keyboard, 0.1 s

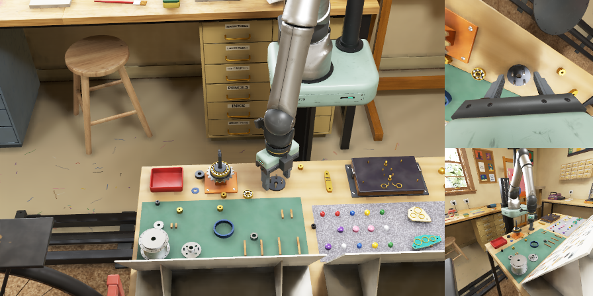R 112 1248 1107, 0 100 0, 81 0 59, 63. Base. Camera 1266, -2 71 70, 100 3 0

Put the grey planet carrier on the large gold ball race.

> f3
